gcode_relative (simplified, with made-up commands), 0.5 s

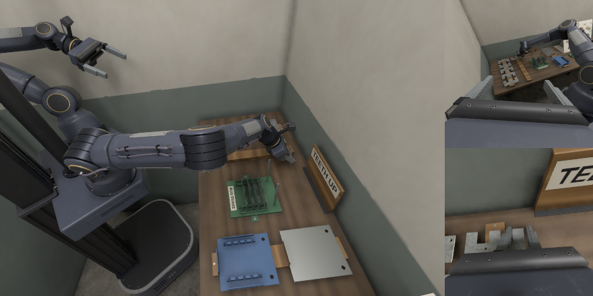R 634 -479 878, 48 -38 -79, -61 -79 1, 30. L 264 61 1241, 53 -74 -43, -84 -52 -14, 110. Base. Camera 95 -754 1508, 42 57 -70, 75 -66 -8

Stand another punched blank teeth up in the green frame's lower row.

T1 G91 G1 X2.3 Y-1.6 Z-5.4 A0.0 B0.2 C0.2 S0.0
